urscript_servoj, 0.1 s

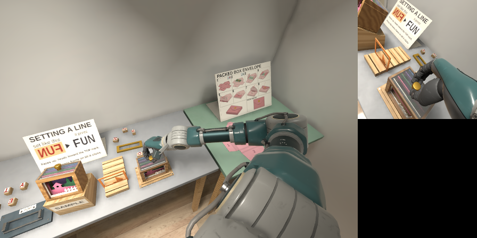R joints 3 69 -34 110 41 -30 43, 459 -263 128, 5 24 -97, 99 8 7, 13, tips 16 32 124, 24 59 125, 6 62 125, -10 43 56, -22 42 51. Torso joints 872. Base. Camera 107 -65 775, 47 -51 -72, -74 -68 0
servoj([0.0604, 1.2019, -0.5999, 1.9233, 0.7217, -0.5200, 0.7575])
rq_move(219)
set_thumb([0.016, 0.032, 0.124])
set_index([0.024, 0.059, 0.125])
set_middle([0.006, 0.062, 0.125])
set_ring([-0.010, 0.043, 0.056])
set_little([-0.022, 0.042, 0.051])
set_torso([0.872])
set_base([0.000, 0.000, 0.0000])

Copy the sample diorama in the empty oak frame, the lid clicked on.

servoj([0.0592, 1.2073, -0.5946, 1.9332, 0.7208, -0.5250, 0.7643])
rq_move(254)
set_thumb([0.017, 0.049, 0.118])
set_index([0.022, 0.052, 0.122])
set_middle([0.006, 0.054, 0.122])
set_ring([-0.010, 0.043, 0.055])
set_little([-0.021, 0.041, 0.051])
set_base([0.000, 0.000, -0.0004])
